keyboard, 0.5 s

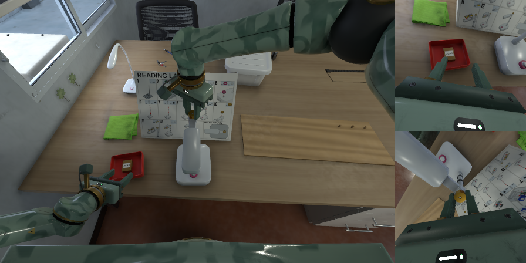R -15 404 367, 0 100 1, -81 0 58, 24. L -271 581 235, 15 64 75, 98 -1 -19, 58. Base. Head 0 54. Camera 682, 0 81 59, 100 0 0

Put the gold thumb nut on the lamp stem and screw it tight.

R> z13
